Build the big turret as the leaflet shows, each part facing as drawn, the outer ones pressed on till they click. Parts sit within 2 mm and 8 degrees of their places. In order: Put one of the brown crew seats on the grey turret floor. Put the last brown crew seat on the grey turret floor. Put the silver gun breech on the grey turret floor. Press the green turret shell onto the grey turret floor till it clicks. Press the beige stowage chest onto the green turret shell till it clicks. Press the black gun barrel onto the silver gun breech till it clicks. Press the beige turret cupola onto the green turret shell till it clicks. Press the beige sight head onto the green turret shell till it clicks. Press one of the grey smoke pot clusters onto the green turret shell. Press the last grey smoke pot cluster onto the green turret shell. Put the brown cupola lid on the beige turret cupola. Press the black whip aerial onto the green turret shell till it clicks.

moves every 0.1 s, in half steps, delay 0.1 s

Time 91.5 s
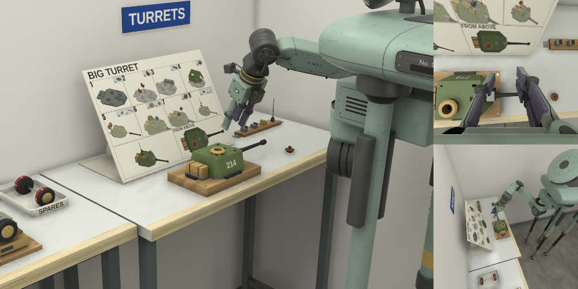C520 R518621640474588540570488571038e621591620

R535514604511504494496
R534512602509504495500
R532512601504502494500
R533510605501502496500
R534510602498502494500
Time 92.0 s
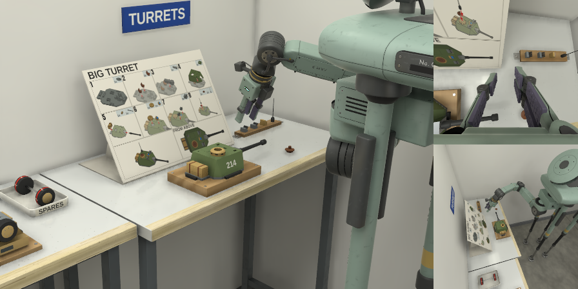C520 R526623665479587545570482569034e624594618

R534512602494500496500
R534514601489500498497
R534518602485500501500
R531518599484498502500
R530522596480496503500
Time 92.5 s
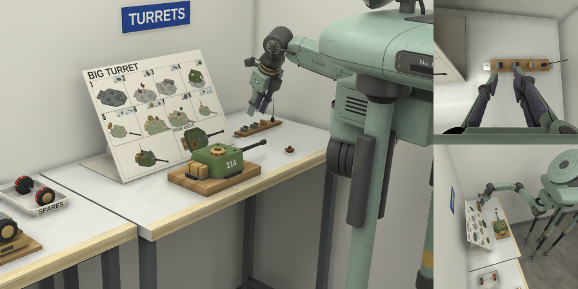C520 R536627691481591537570487570031e619597621

R526522584480496503500
R522520567482498502500
R514516546488500502500
R506508523494500502500
R500502506498500501500
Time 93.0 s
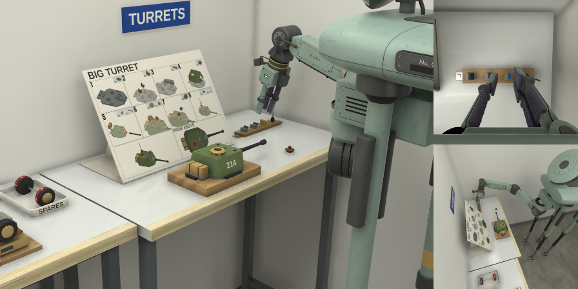C520 R542632709478595522569500572031e608598626

hold
hold
R500500500
hold
R500508500
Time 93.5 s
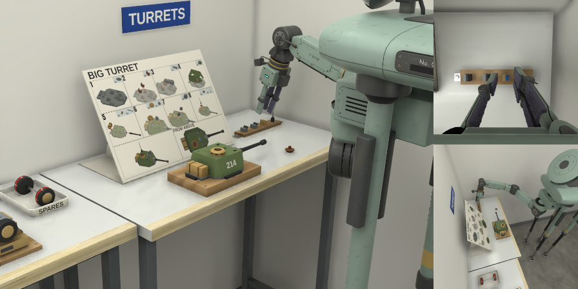C520 R542632709477595521569500573031e608598626

R498522501
R498532501
R500532500
R500526500
R500522500
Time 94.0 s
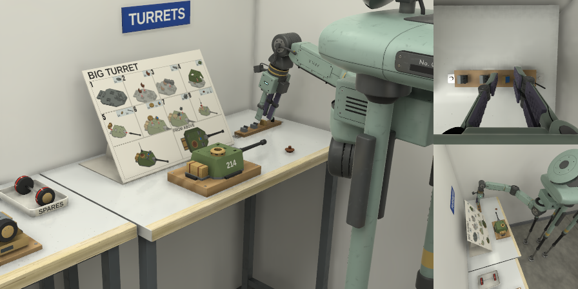C520 R542639709477595521569500573031e609601626

R500516500
R500510500
hold
hold
R500500500500500500469
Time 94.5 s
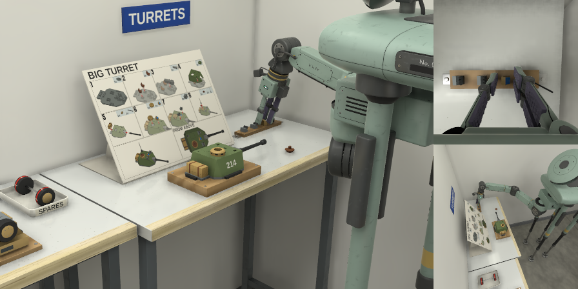C520 R542641709477595521569500573031e610603626

hold
hold
hold
hold
hold
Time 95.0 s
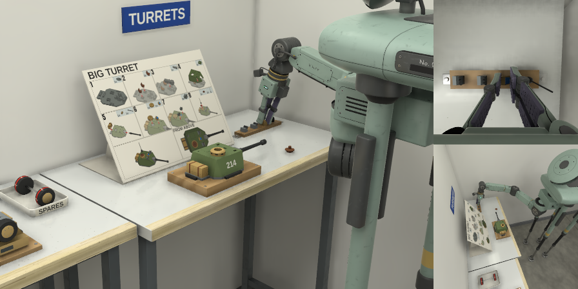C520 R542641709478595521569500573016e610603626

hold
hold
hold
hold
hold
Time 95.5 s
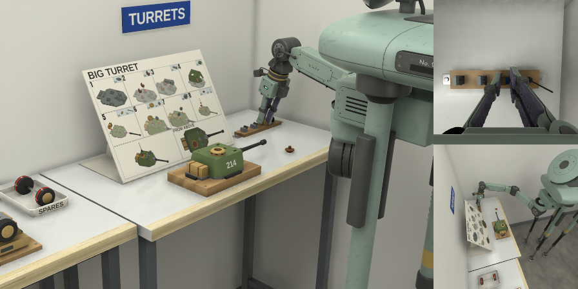C520 R542641709478595521569500573016e610603626

hold
R501478496504500499500
R497456486509502497500
R488442462518502496500
R479446435524502496500e550484478
R474458414525502498500
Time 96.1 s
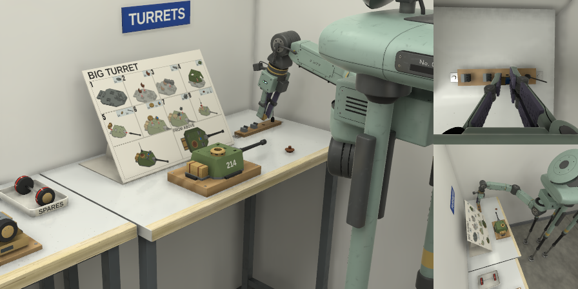C520 R540632704480593530570492571016e616598623

R470472404521502499500
R467484401515502499500
R466490398511500500500
R465492396507500502500
R467494395506500504500
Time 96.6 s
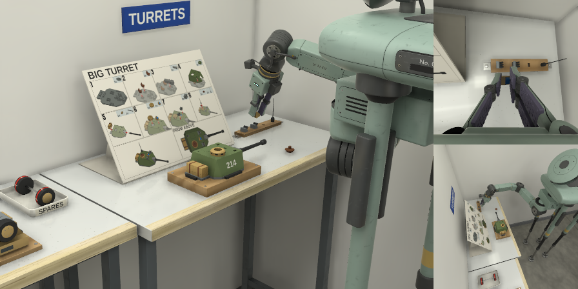C520 R532626679481587546570479568016e625595618

R466492398499498504500
R465490396496498506500
R465488396491498505500
R465486396489498504500
R464486394486496503500
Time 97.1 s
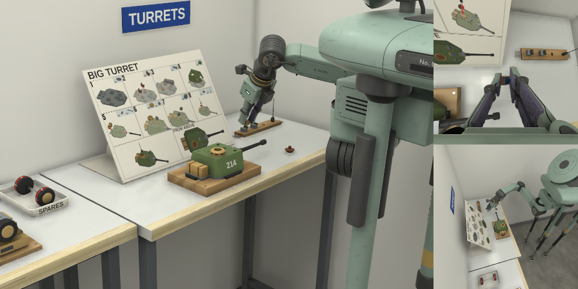C520 R523624652477586545571483569016e624592618

R465486396484496503500
R466488398481496500500
R465492396478496499500
R467498401480498497500e448488521
R470504409480498497500
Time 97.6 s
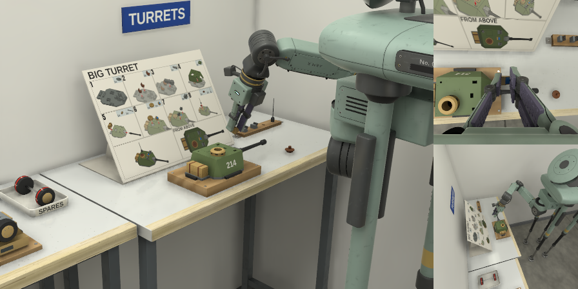C520 R514621625475591532569494572016e614587622

R477506430483498495500
R483508451486498496500
R491506476
R497502491496500499500
hold
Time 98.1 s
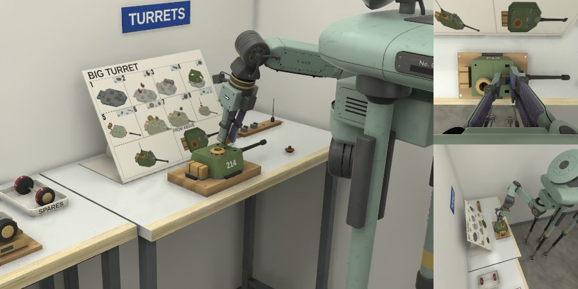C520 R509622612477595521568500573016e607586624

hold
R498508501
R497514499
R500512500
hold
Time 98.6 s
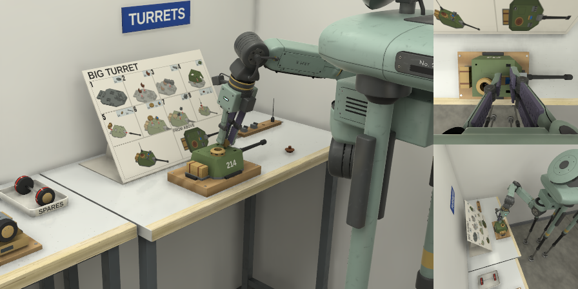C520 R509624611477595521568500573016e607587625

R501502502
R497502499
hold
R499500496
R501502497
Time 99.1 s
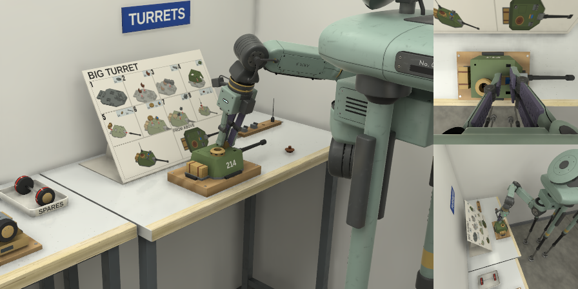C520 R509624611477595521568500573016e607587625

hold
hold
R501502502
R499510503
R499516503
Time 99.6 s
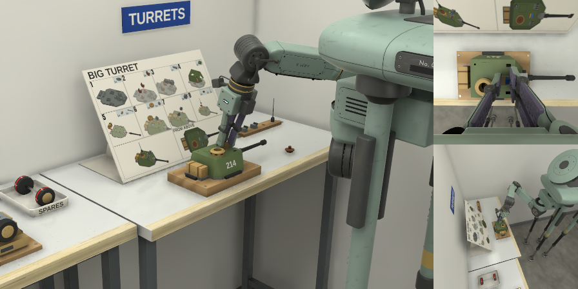C520 R509625611477595521568500573016e607588625

R498524501
R498532501
hold
R499528503
R499512503
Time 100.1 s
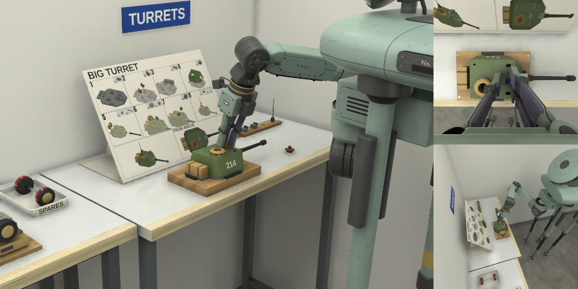C520 R509625611476595522568500573015e607588625

R500496500
R500494500499500498500
R500494500
R500494500
hold
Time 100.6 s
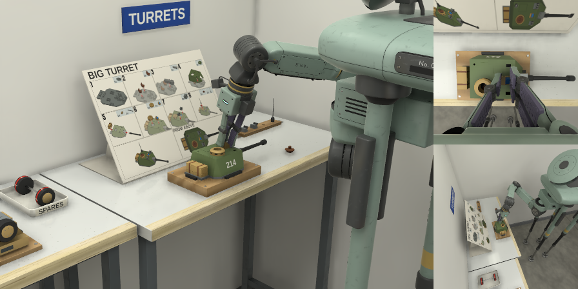C520 R509625611478595521568500573016e607587625

hold
R500500500
R500504500500500500510
R500504500500500500508
hold
hold
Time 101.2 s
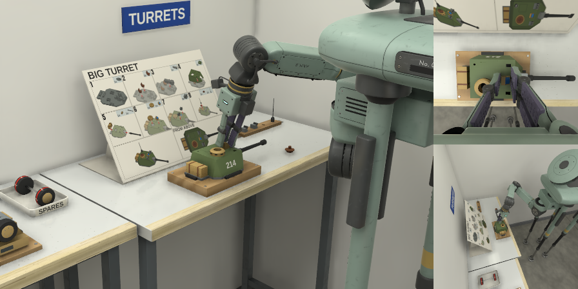C520 R509625612478595521568500573024e607587625

hold
hold
R500480500501500502500
R503462508505500502500
R509468537512500504500
R517488572517502507503
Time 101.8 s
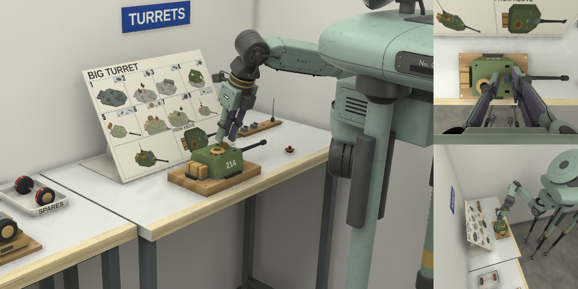C520 R510620614476594525568498573024e609585624

R522504596519502506500
R526510608518502504503
R526514608515502501500
R527514611515504499500
R526514610512502498500
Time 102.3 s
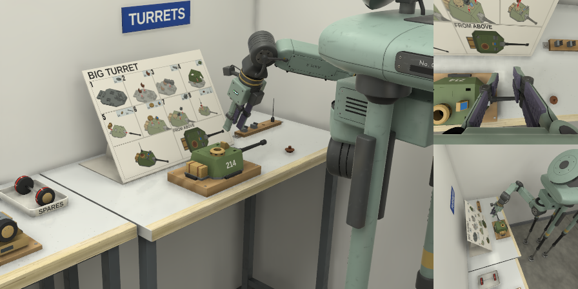C520 R516622641474589539570489571028e619591620

R529512611508502497504
R526510610503502497500e506520500
R526510610497502497500e498522505
R523514606491500499500
R521518607487498498500
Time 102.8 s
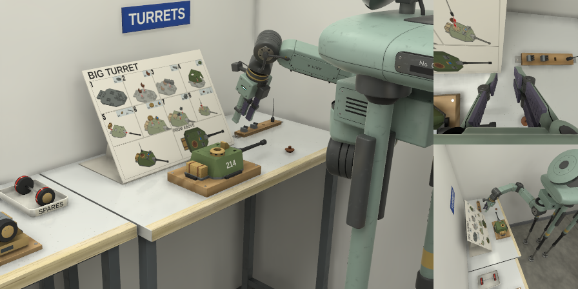C520 R524625669477590538570488570032e621596620

R517524600483498500500
R511528591482498502500
R506526570484498503500
R503520545490498501500
R499512522494500500500
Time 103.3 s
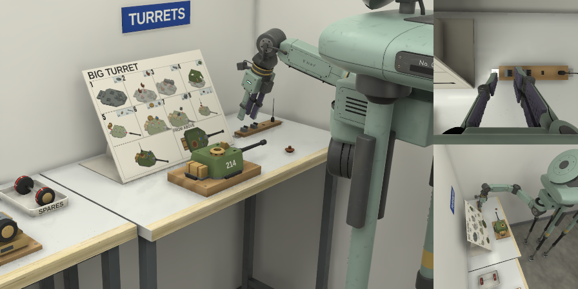C520 R527631690475594524569499573032e613600625

R498504507
hold
hold
R500500500
R500504500
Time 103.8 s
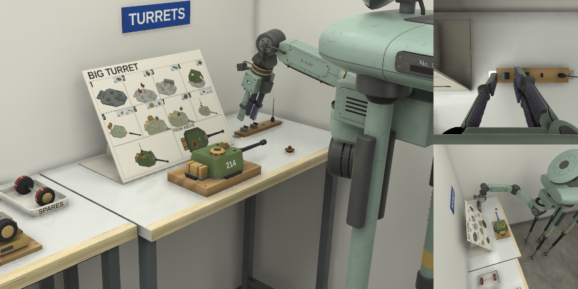C520 R527632691476594523569500573032e612600625

R500516500
R499528498500498500500
R499530498
R502526499
R500522500
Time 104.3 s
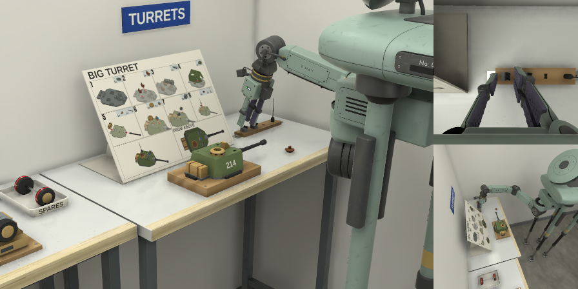C520 R527638690475594523568500573032e613603625

R500522500
hold
R500504500
hold
R500500500500500500468
hold
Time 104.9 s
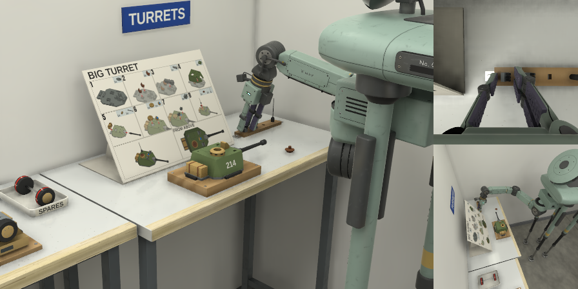C520 R527641690475594523568500573032e613604625

hold
hold
hold
hold
hold
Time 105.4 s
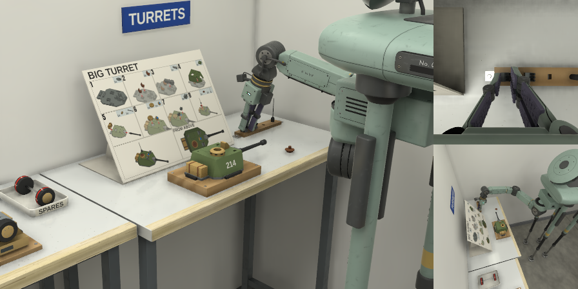C520 R527641690475594523568500573019e613604625

hold
hold
hold
hold
hold
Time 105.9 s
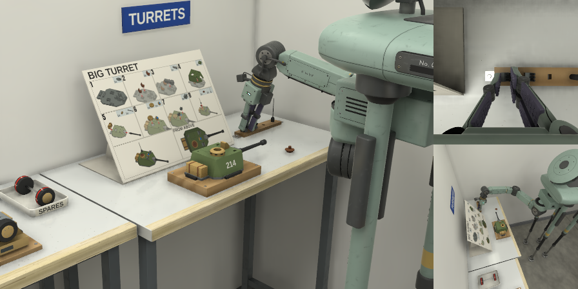C520 R527640690475594523568500573018e613604625

R501480496504500501500
R499460485510502499500
R495446462518502498500
R490448436522502496500
R487458416521502499500
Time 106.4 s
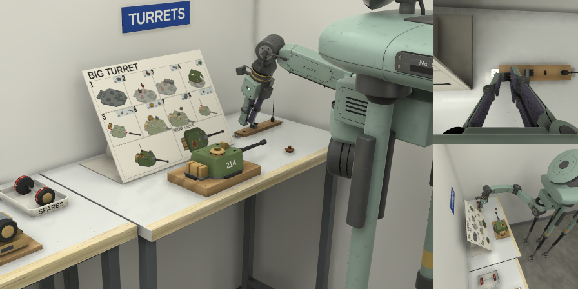C520 R526631683477591534569490572018e618599622

R483470404515502501500
R478480402509500501500e516492492
R475484401503500503500e503492497
R470484398
R471486400497498503500
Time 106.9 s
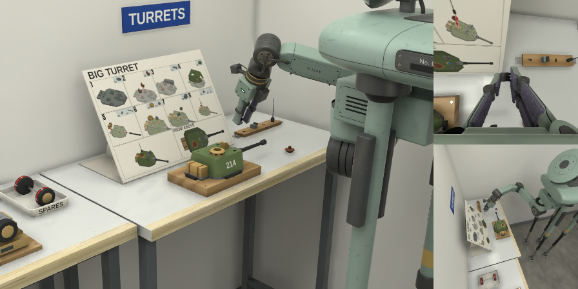C520 R520625658476587543570485570018e621595620

R466482399492498503500
R466482399488498502500
R466482398484498502500
R466484398484498502500
R469492407483498500500
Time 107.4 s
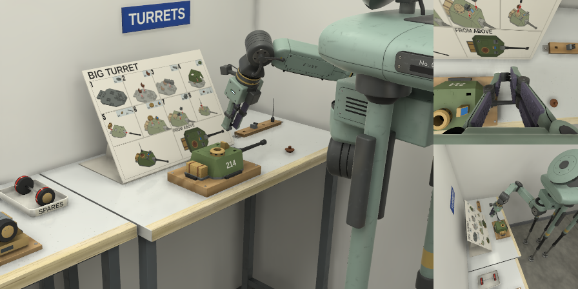C520 R511621632473590535569493572018e614589622

R472500415482496498500
R478508433483498495500
R483510453486498496500
R492506477
hold
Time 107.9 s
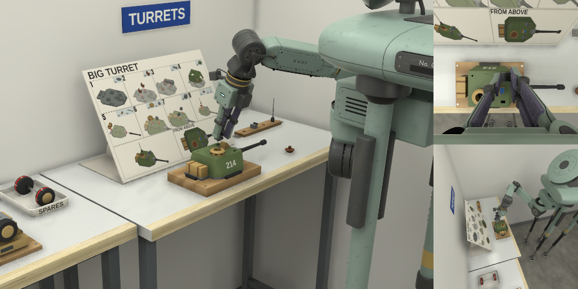C520 R506622617475594523568500573018e606587625

hold
hold
R500508500
R500516500500502500500
R500514500
R501506502
